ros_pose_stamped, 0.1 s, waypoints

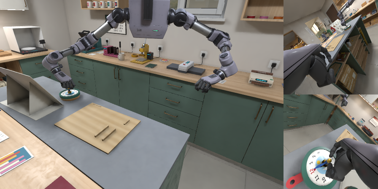R 366 -536 948, 0 0 -100, 17 99 0, 8, tips 15 29 109, 22 62 110, 5 44 71, -11 40 63, -27 38 56. L 379 381 1023, 14 -31 -94, -40 85 -34, 10, tips 15 -29 108, 22 -64 109, 5 -44 74, -11 -40 66, -27 -38 59. Base. Camera 1314 148 1453, -88 -13 -46, -16 99 2
right_pose: {position: {x: 0.3664, y: -0.5365, z: 0.9481}, orientation: {x: -0.086, y: -0.996, z: 0.002, w: 0.002}}
right_gripper: {position: 0.0085}
right_thumb: {thumb_x: 0.0153, thumb_y: 0.0293, thumb_z: 0.1087}
right_index: {index_x: 0.0222, index_y: 0.0620, index_z: 0.1101}
right_middle: {middle_x: 0.0050, middle_y: 0.0437, middle_z: 0.0706}
right_ring: {ring_x: -0.0114, ring_y: 0.0403, ring_z: 0.0628}
right_little: {little_x: -0.0273, little_y: 0.0383, little_z: 0.0564}
left_pose: {position: {x: 0.3794, y: 0.3810, z: 1.0228}, orientation: {x: -0.213, y: 0.962, z: -0.167, w: 0.036}}
left_gripper: {position: 0.0098}
left_thumb: {thumb_x: 0.0152, thumb_y: -0.0290, thumb_z: 0.1084}
left_index: {index_x: 0.0224, index_y: -0.0638, index_z: 0.1094}
left_middle: {middle_x: 0.0050, middle_y: -0.0438, middle_z: 0.0738}
left_ring: {ring_x: -0.0113, ring_y: -0.0401, ring_z: 0.0665}
left_little: {little_x: -0.0270, little_y: -0.0375, little_z: 0.0591}
base: {forward: 0.0000, left: 0.0000, turn_left: 0.000}

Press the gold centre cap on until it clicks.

right_pose: {position: {x: 0.3662, y: -0.5363, z: 0.9486}, orientation: {x: -0.083, y: -0.997, z: 0.000, w: 0.001}}
right_gripper: {position: 0.0088}
right_thumb: {thumb_x: 0.0152, thumb_y: 0.0300, thumb_z: 0.1087}
right_index: {index_x: 0.0218, index_y: 0.0621, index_z: 0.1101}
right_middle: {middle_x: 0.0050, middle_y: 0.0437, middle_z: 0.0735}
right_ring: {ring_x: -0.0115, ring_y: 0.0402, ring_z: 0.0644}
right_little: {little_x: -0.0274, little_y: 0.0379, little_z: 0.0589}
left_pose: {position: {x: 0.3800, y: 0.3812, z: 1.0233}, orientation: {x: -0.211, y: 0.962, z: -0.168, w: 0.038}}
left_gripper: {position: 0.0090}
left_thumb: {thumb_x: 0.0152, thumb_y: -0.0293, thumb_z: 0.1085}
left_index: {index_x: 0.0220, index_y: -0.0621, index_z: 0.1085}
left_middle: {middle_x: 0.0050, middle_y: -0.0438, middle_z: 0.0737}
left_ring: {ring_x: -0.0113, ring_y: -0.0393, ring_z: 0.0660}
left_little: {little_x: -0.0270, little_y: -0.0375, little_z: 0.0590}
base: {forward: 0.0001, left: -0.0002, turn_left: 0.000}
